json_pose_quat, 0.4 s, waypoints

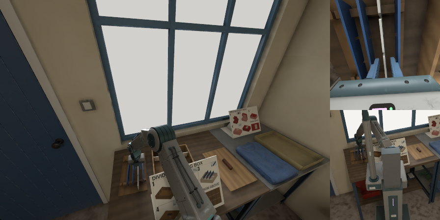R 550 332 861, -1 1 -100, 17 -98 -1, 27. Base. Camera 15 147 1632, 88 -3 -47, -3 -100 0
{"arm": {"position": [0.550, 0.332, 0.861], "rotation": [0.003, -0.996, -0.087, 0.002], "gripper": 0.027}, "base": [0.000, 0.000, 0.000]}

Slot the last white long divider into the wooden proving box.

{"arm": {"position": [0.549, 0.332, 0.844], "rotation": [0.004, -0.996, -0.088, 0.001]}}
